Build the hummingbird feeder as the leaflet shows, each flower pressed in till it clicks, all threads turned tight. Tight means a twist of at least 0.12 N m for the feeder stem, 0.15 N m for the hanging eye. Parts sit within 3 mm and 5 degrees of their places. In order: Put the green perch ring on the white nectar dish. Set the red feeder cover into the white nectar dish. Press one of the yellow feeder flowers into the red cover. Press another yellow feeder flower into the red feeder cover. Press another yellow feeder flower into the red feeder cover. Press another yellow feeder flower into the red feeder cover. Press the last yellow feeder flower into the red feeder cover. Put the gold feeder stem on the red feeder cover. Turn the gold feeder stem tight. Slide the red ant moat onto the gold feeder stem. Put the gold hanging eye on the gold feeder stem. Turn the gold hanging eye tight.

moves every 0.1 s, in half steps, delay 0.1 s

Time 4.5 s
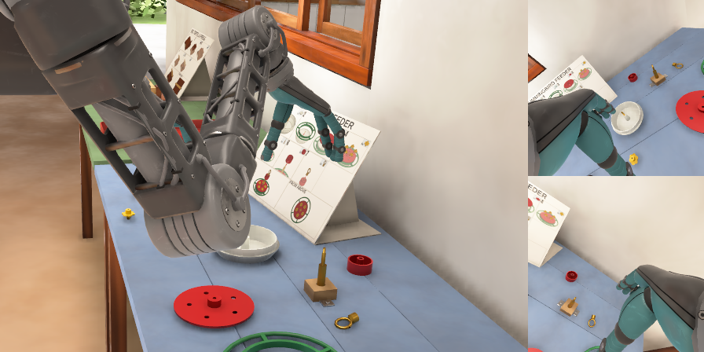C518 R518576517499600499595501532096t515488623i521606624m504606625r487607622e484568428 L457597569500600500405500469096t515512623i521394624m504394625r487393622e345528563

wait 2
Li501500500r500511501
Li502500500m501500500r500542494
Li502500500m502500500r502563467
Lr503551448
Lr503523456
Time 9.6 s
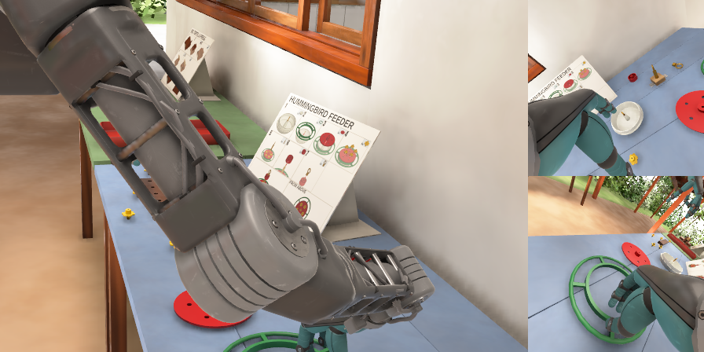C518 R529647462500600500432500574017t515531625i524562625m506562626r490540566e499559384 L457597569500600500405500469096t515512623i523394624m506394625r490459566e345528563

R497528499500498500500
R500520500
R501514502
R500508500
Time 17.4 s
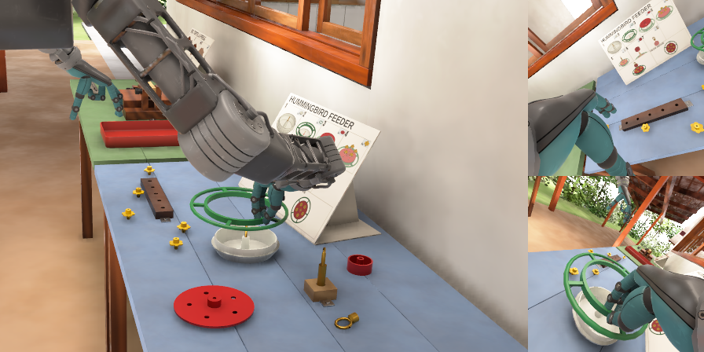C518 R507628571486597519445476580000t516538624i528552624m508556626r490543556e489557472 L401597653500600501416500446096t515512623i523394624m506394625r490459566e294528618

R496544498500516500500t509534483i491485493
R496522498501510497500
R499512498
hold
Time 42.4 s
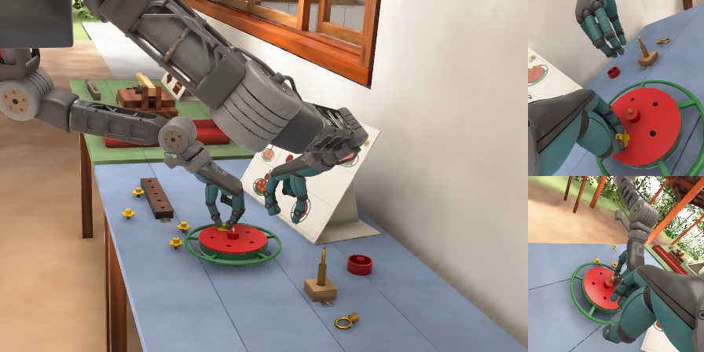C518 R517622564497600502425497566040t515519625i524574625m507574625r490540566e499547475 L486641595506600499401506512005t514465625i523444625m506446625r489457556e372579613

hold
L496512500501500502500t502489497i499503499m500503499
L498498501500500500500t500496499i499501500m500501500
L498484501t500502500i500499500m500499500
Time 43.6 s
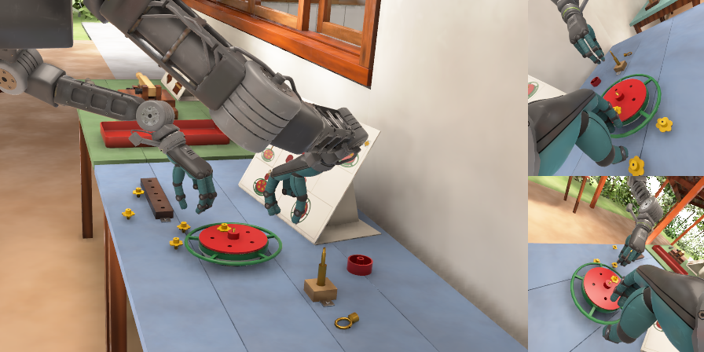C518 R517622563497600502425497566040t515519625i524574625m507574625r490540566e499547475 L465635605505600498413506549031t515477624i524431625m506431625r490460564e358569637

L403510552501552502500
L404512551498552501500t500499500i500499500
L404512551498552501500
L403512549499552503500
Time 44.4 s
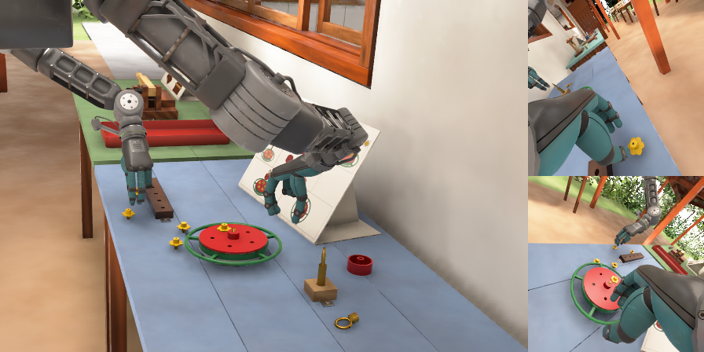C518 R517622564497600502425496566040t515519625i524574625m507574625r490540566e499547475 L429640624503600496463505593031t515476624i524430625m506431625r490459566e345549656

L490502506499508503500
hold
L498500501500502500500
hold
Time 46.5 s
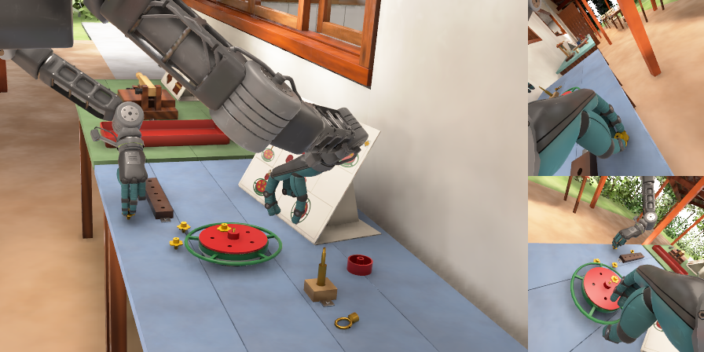C518 R517622563497600502425497566040t515519625i524574625m507574625r490540566e499547475 L427647624502600496469505595008t515464624i524440626m507442625r490459564e347552654

L537476473
L559476455r500499497
L574478441
L581478437
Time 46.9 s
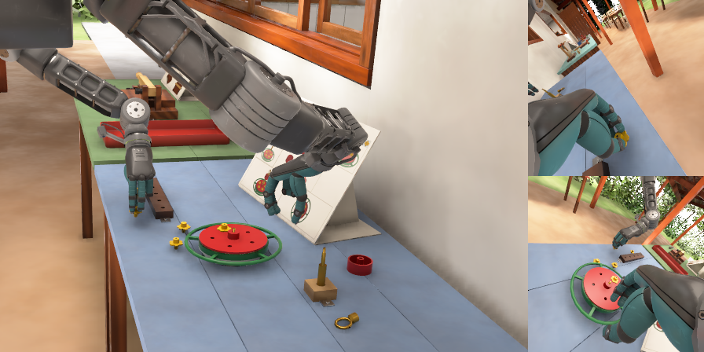C518 R517622564497600502425497566040t515519625i524574625m507574625r490540566e499547475 L433643619502600496469505595007t515464624i524440626m506443625r490459560e351554654

L581478437r500499497
L581478437
L583478436
L582478434
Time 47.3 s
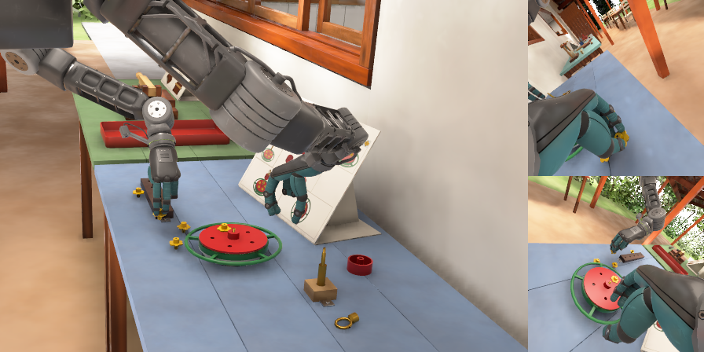C518 R517622563497600502425497566040t515519625i524574625m507574625r490540566e499547475 L450639606501600496469505595007t515464624i524440626m506443625r490458557e363560649

L582480434
L581482437
L581490437
L578496439
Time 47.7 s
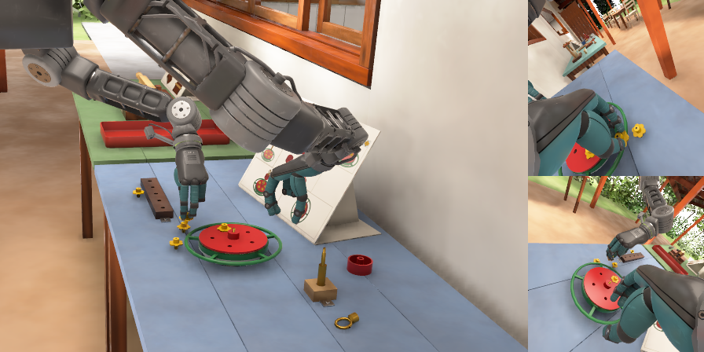C518 R517622563497600502425497566040t515519625i524574625m507574625r490540566e499547475 L466635593501600496469505595007t515464624i524440626m506443625r490458556e379565642

L560502452
L538504470
L516504488
L506502494
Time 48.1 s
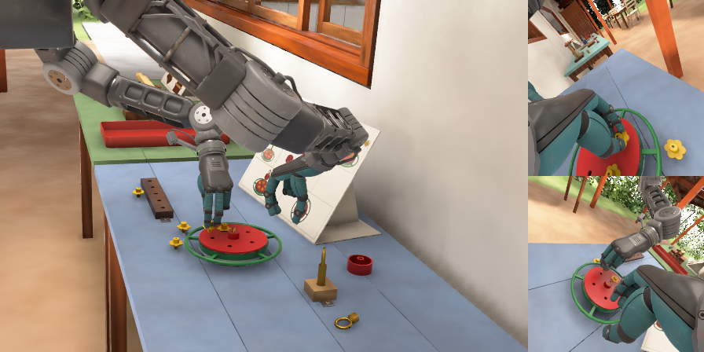C518 R517622563497600502425497566040t515519625i524574625m507574625r490540566e499547475 L479634583501600496469505595007t515464624i524440626m506443625r490458556e391567635

L502502496
hold
hold
hold
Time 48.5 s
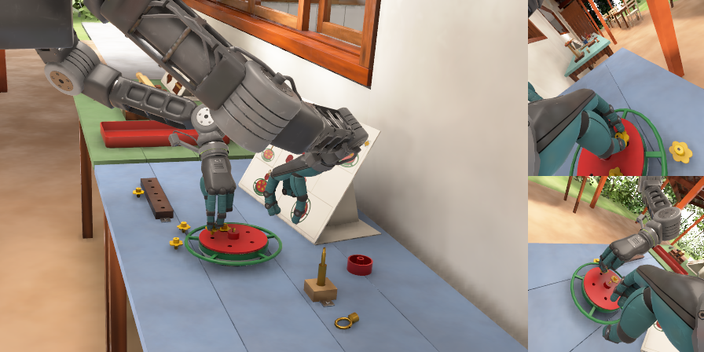C518 R517622563497600502425497566040t515519625i524574625m507574625r490540566e499547475 L480635582502600496469505595007t515464624i524440626m506443625r490458556e392567634

L501504502
L501506502
L501508502
L500508500
L500512500
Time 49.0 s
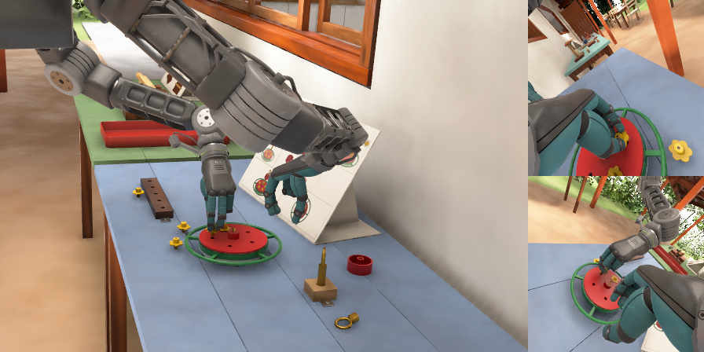C518 R517622563497600502425497566040t515519625i524574625m507574625r490540566e499547475 L480636582502600496468505595007t515464624i524440626m506443625r490458556e393567633

L500514500
L500510500
hold
hold
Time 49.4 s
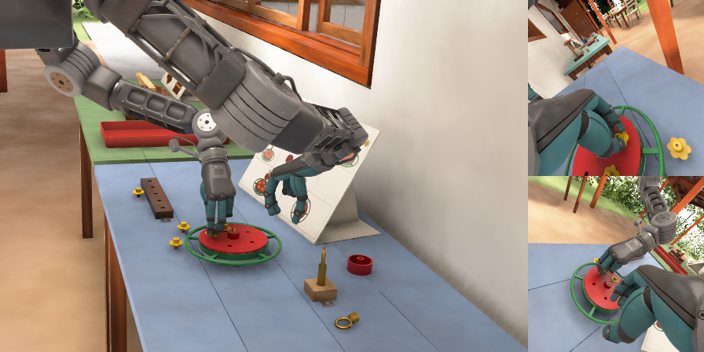C518 R517622563497600502425497566040t515519625i524574625m507574625r490540566e499547475 L480638582501600496468505595007t515464624i524440626m506443625r490458556e393567632

L500512500
L497524499
L495528499
L494528501
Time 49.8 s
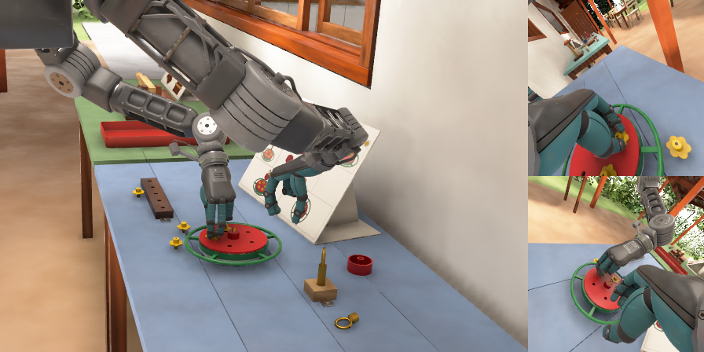C518 R517622564497600502425497566040t515519625i524574625m507574625r490540566e499547475 L480640582502600495468505595007t515464624i524440626m506444625r490458556e393568631

L492528502
L492528502
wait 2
L496512500t501489497i498505498m500503499
L498498501500500500500t500498499i499499499m501496500r500501504
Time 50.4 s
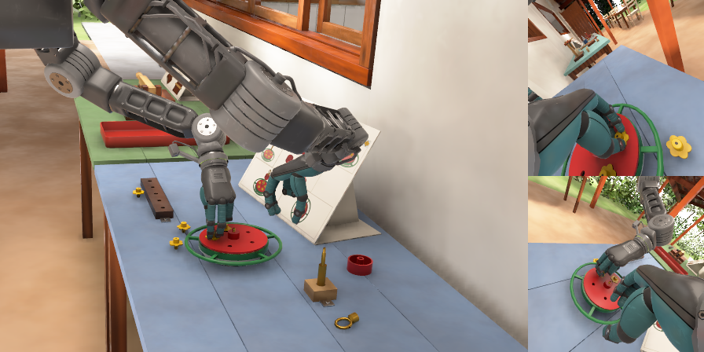C518 R517622564497600502425497566040t515519625i524574625m507574625r490540566e499547475 L480641582502600495468505595007t515464624i524440626m506444624r490458556e393568631

L500482500t500508500i500493500m501489501r500502508
L496470505499496498500t500512500i500491500m500488501r500501507
L483466529500480500500t500512500m500490500r500501506e459492537
L463476555498460501500m500496500
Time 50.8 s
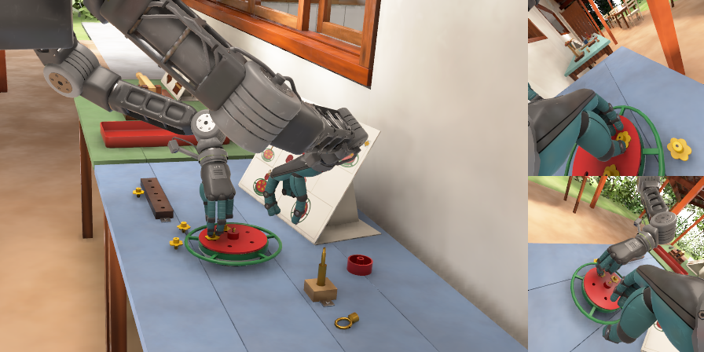C518 R517622563497600502425497566040t515519625i524574625m507574625r490540566e499547475 L480637582503600495468505594021t515470624i524434625m506434625r490459563e392568633

L446494577499444503500
L439512584501436502500
L438522587500434500500
L440524583500436500500
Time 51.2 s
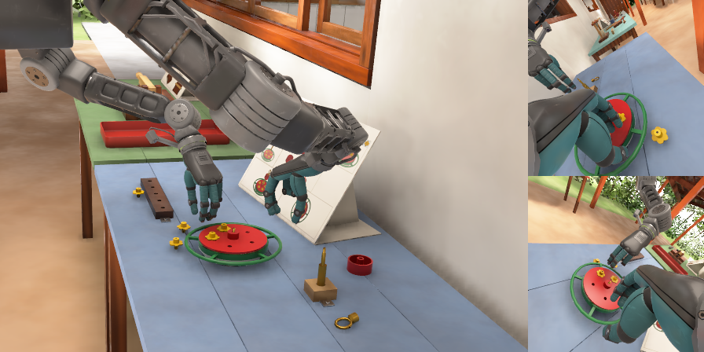C518 R517622564497600502425496566040t515519625i524574625m507574625r490540566e499547475 L471635596503600496437505577031t515476624i524430626m506430625r490460566e373566641

L455518565500450500500
L473512540500464500500
L490506518500478500500
L495504508501488502500
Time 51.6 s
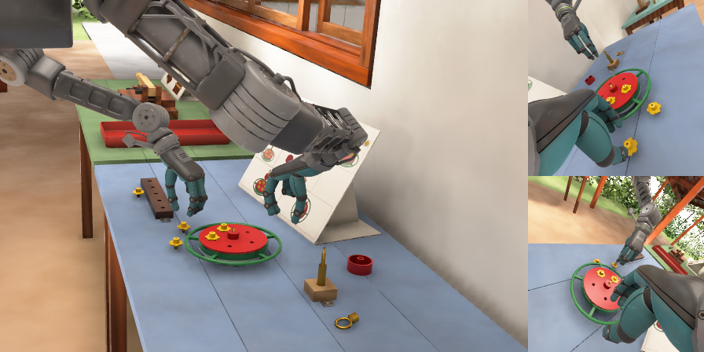C518 R517622564497600502425496566040t515519625i524574625m507574625r490540566e499547475 L462639609504600497415505552031t515476624i524430626m506430625r490460566e356565642

hold
L500500500
hold
hold
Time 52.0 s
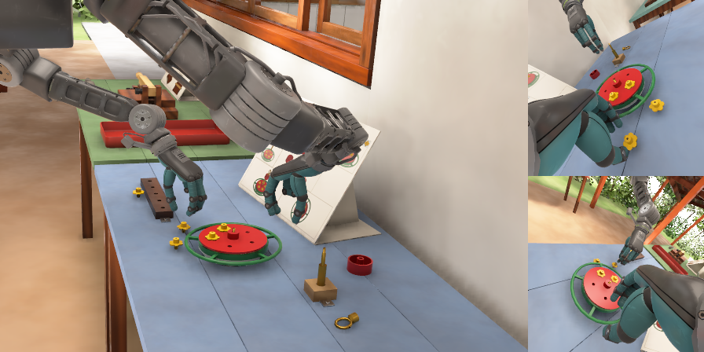C518 R517622563497600502425497566040t515519625i524574625m507574625r490540566e499547475 L461639610504600498411504545031t515476624i524430626m506430625r490460566e355566641

L501514497t500496501i500506500m500505500
L502528492
L503532489t500496500i500506500m500505500
L503530493t500494500i500506500m500505500
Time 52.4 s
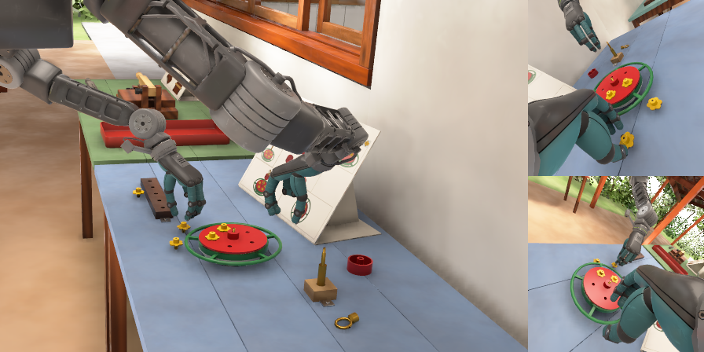C518 R517622563497600502425497566040t515519625i524574625m507574625r490540566e499547475 L461643609504600498411504545023t515473625i524435626m506434625r490460566e355566640

L502522499i500506500m500505500
L502514499t500496500i500506500m500505500
L500508500t500495500i500506500m500505500
Lt500495500i500506500m500505500
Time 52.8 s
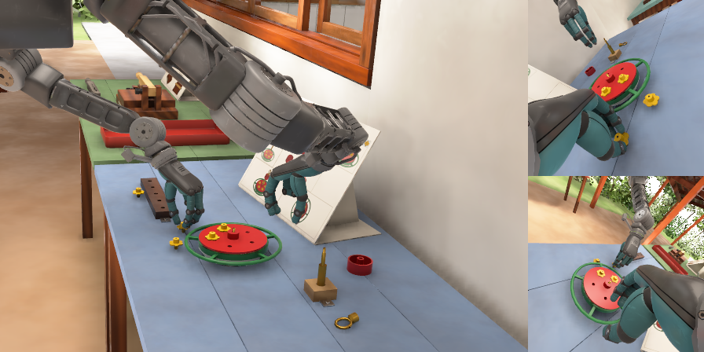C518 R517622563497600502425497566040t515519625i524574625m507574625r490540566e499547475 L461647609504600498411504545012t515468625i524442626m506440625r490460566e357568639

Lt500495500i500507500m500505500
Lt500499499i499502499m500506499
L497502499500500500500t500494498i499504498m500502498
Lt501488496i498505497m499504497r500499498
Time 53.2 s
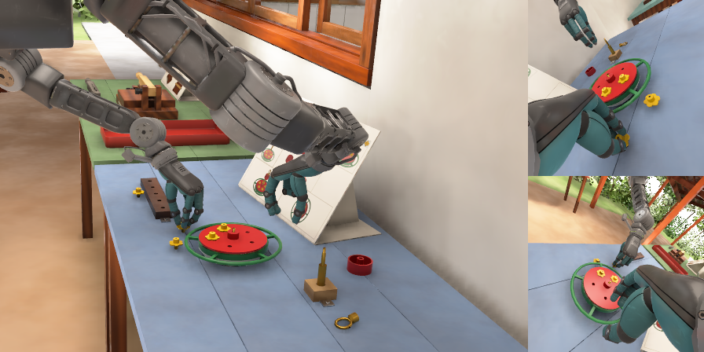C518 R517622563497600502425497566040t515519625i524574625m507574625r490540566e499547475 L462647609504600498411505545006t515467625i524447626m507445626r490460566e357568639

L498502501t502482494i499504497m499504497r500500497
L501500502t502485495i499502498m500503499
L504488500t502487496r500500497
L511472496i498505498r500500497
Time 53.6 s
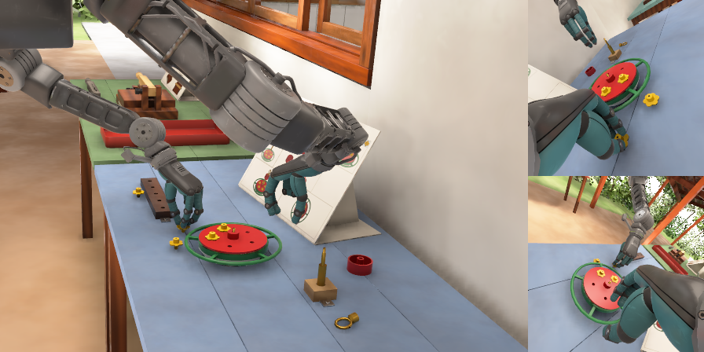C518 R517622563497600502425497566040t515519625i524574625m507574625r490540566e499547475 L461647609504600498411504545005t515465624i524446626m506444625r490460563e357568639

L528450488t502490497
L545438482i499505498r500499497
L568440470
L584454461r500499497
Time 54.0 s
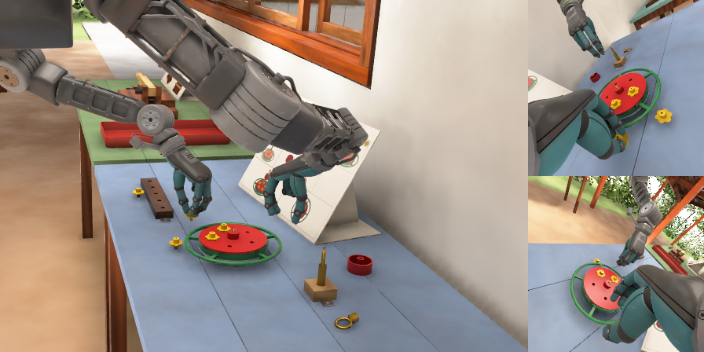C518 R517622563497600502425497566040t515519625i524574625m507574625r490540566e499547475 L468637606504600498411505545006t515465624i524446626m507443625r490459559e359568639

L593468457
L596480458
L595496459r500499498
L590510460t501488497i498506498m499505498
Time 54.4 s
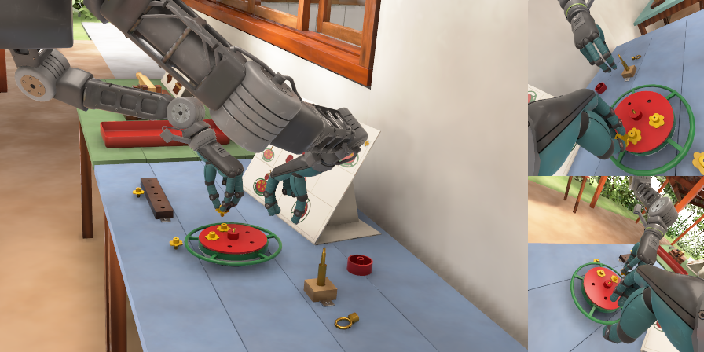C518 R517622563497600502425497566040t515519625i524574625m507574625r490540566e499547475 L484631599504600498411504545006t515465624i524446626m507443625r490458557e375571633

L566516470t501487496m499506497r500499499
L538516482t502486496i498507498r500499500
L516514495i498507497
L508510498
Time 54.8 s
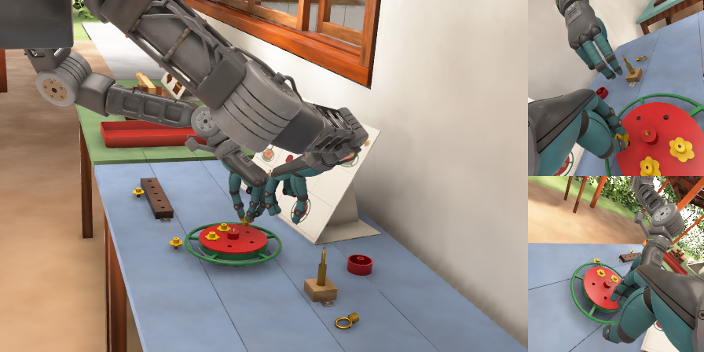C518 R517622563498600502425497566040t515519625i524574625m507574625r490540566e499547475 L498634593504600498411504545005t515465624i524446626m506444625r490457556e390572626

hold
hold
hold
L497504499
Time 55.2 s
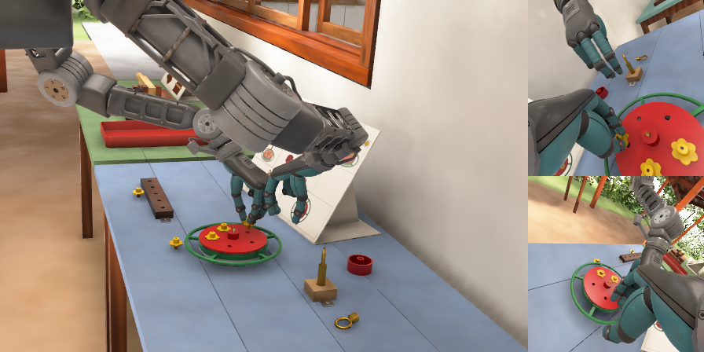C518 R517622563497600502425497566040t515519625i524574625m507574625r490540566e499547475 L500635592504600498411504545005t515465625i524446625m506444625r490457556e391571625

L497508499
L497510499
L500510500
L500512500
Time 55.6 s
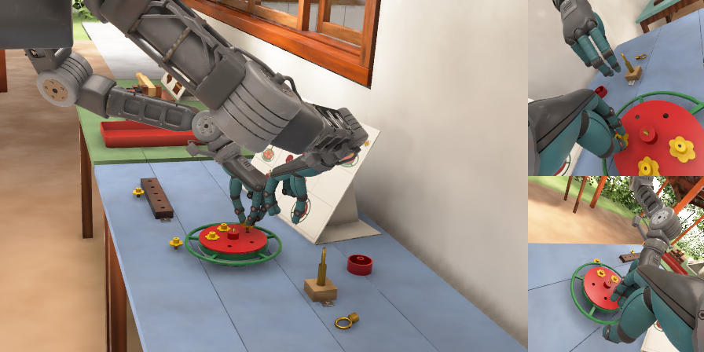C518 R517622563497600502425497566040t515519625i524574625m507574625r490540566e499547475 L499636592504600498411505545005t515465625i524446625m506444625r490457556e391572625

L500514500
L499510498
L500504500t501486495
hold
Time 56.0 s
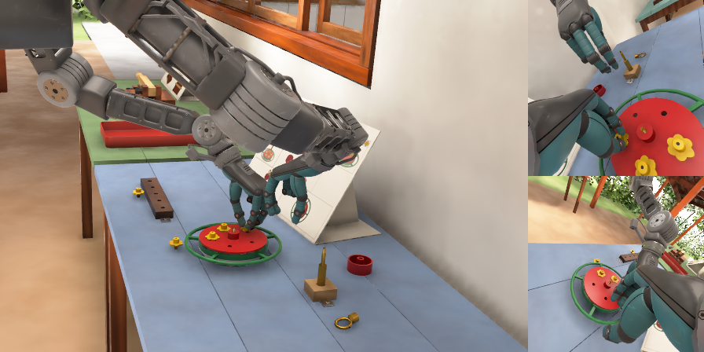C518 R517622563497600502425497566040t515519625i524574625m507574625r490540566e499547475 L499638592504600498411505545005t515465625i524446625m506444625r490457556e391572624

hold
L498512501
L497524499
L495530499
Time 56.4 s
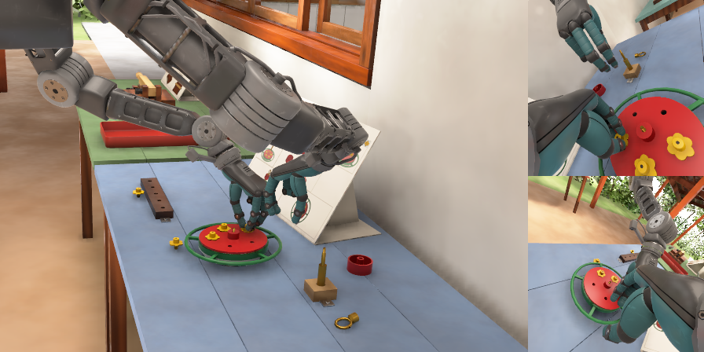C518 R517622563497600502425497566040t515519625i524574625m507574625r490540566e499547475 L499640592504600498411505545005t515465624i524446625m506444625r490457556e391572624

L493530500
L491530501
hold
hold
L494514501501500502500t501492498i499503499m500502499
